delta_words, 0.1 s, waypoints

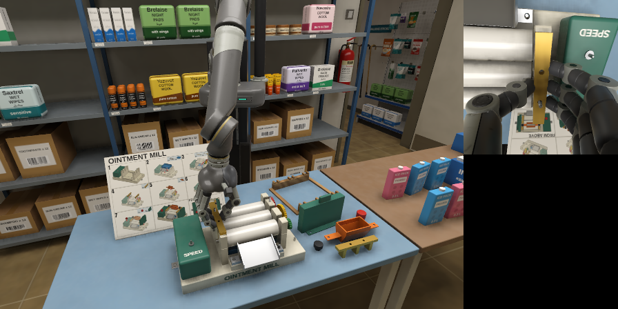R -61 500 625, -8 100 -2, -95 -8 -29, 13, tips 0 -20 176, 30 17 178, 0 17 178, -30 17 178. Base. Camera 664, -1 43 90, 100 3 0

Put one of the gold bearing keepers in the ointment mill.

R up 1 close 13t500529485i500484493m500483493r500483493 B500500500
